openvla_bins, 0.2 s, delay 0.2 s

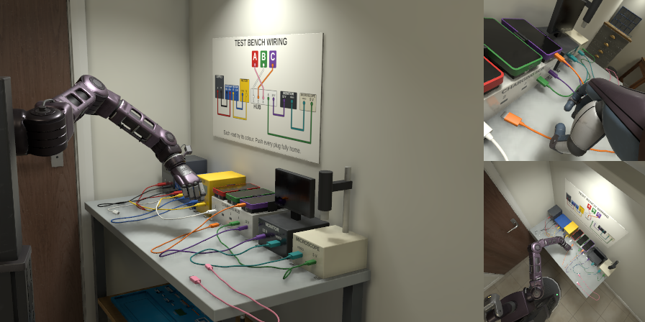R -136 121 1651, 16 94 31, 64 14 -76, 12, tips 14 22 90, 14 57 91, 6 37 62, -9 34 55, -18 32 50. Base. Camera 523, 0 -98 -19

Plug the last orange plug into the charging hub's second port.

136 140 136 134 122 120 38 128 128 128 128 128 128 128 128 128 128 128 128 128 128 128 128 128 128
